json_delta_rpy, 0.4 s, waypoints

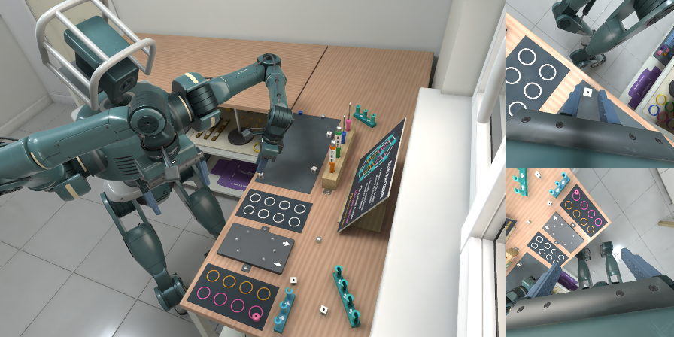R 416 -17 1100, 0 0 -100, 0 -100 0, 110. L 208 308 818, -24 -33 -91, -82 57 1, 30. Base. Camera 955 -133 1638, -63 35 -69, 59 80 -13

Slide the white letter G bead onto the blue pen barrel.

{"right": {"position": {"x": -0.1, "y": -0.1, "z": 0.0}}, "left": {"position": {"x": 0.1, "y": 0.5, "z": -38.3}, "rotation": {"roll": -0.2, "pitch": -0.4, "yaw": -3.4}}, "base": {"forward": -0.1, "left": 0.0, "turn_left": 0.0}}
